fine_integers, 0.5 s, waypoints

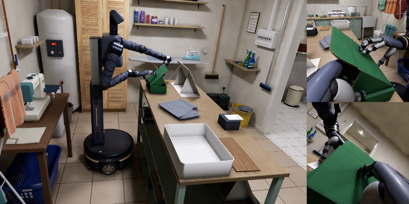R 416 8 112, 75 1 -66, 66 0 75, 96, tips 15 -13 123, 21 104 125, 4 106 125, -13 107 121, -28 104 102. L 501 115 121, -60 -10 -79, -5 100 -9, 18, tips 15 -30 124, 22 -63 126, 4 -63 126, -13 -60 122, -28 -64 109. Base. Camera 56 -2080 769, 17 90 -40, 98 -16 7
41613,829,11163,17137,17241,7861,9600,1475,-1264,12284,2133,10415,12477,393,10619,12495,-1257,10661,12144,-2826,10440,10208,50111,11497,12093,207,-24933,1299,1800,1542,-3010,12436,2166,-6298,12588,383,-6320,12569,-1262,-5979,12176,-2756,-6431,10947,0,0,0

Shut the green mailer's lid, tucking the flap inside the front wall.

41661,840,11121,17146,17262,7846,9600,1458,-1217,12276,2144,10611,12469,377,10590,12519,-1254,10676,12140,-2815,10478,10260,51378,11490,13099,1328,-25136,935,1813,1555,-3072,12463,2165,-6337,12590,385,-6372,12571,-1263,-6420,12174,-2758,-6518,10945,1,-1,3
